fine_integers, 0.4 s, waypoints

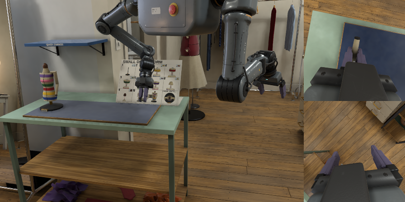R 429 -219 959, 50 0 -87, 0 -100 0, 94. L 55 324 901, -45 -31 -84, -55 84 -1, 16. Base. Camera -832 -763 1327, 63 72 -30, 74 -67 -4
42864,-21934,95898,30333,12,8088,9400,5450,32424,90138,7303,-24723,2335,1582,0,0,0

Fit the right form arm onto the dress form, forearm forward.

42881,-21922,95925,30332,12,8094,9400,5471,32428,90103,7293,-24735,2325,81,-1,-8,115
